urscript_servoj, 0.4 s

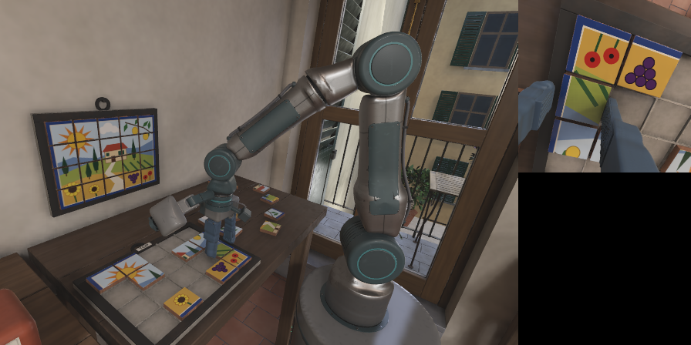R joints -23 5 130 2 42 24, 384 156 891, 5 5 -100, 3 100 5, 61. Torso joints 46. Base. Camera 27 610 1332, 44 -83 -35, -86 -50 10
servoj([-0.4000, 0.0823, 2.2622, 0.0328, 0.7300, 0.4109])
rq_move(83)
set_torso([0.046])
set_base([0.000, 0.000, 0.0000])

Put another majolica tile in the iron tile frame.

servoj([-0.3647, 0.0383, 2.2199, 0.0275, 0.8151, 0.4378])
set_base([0.000, 0.000, 0.0001])
